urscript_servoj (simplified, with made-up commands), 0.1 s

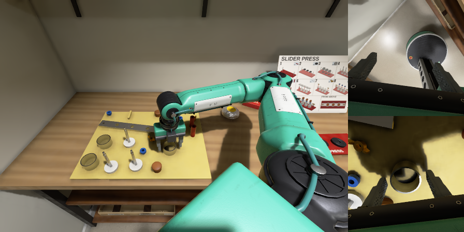R joints 82 63 -88 132 -97 88 -85, 421 -258 40, 1 0 -100, -43 -90 -1, 76. L joints 7 121 23 126 133 -93 42, 350 352 328, 0 0 -100, 0 -100 0, 110. Torso joints 609. Base. Head -37 42. Camera 120 -51 528, 59 -45 -67, -61 -80 0
right: servoj([1.4238, 1.1031, -1.5345, 2.3108, -1.6927, 1.5367, -1.4923])
right: rq_move(79)
left: servoj([0.1153, 2.1195, 0.4051, 2.2009, 2.3138, -1.6237, 0.7340])
left: rq_move(0)
set_torso([0.609])
set_base([0.000, 0.000, 0.0000])
set_head([-0.6502, 0.7257])

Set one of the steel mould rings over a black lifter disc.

right: servoj([1.4154, 1.1015, -1.5385, 2.3102, -1.7046, 1.5303, -1.4906])
set_base([0.000, 0.000, 0.0002])
set_head([-0.6472, 0.7262])
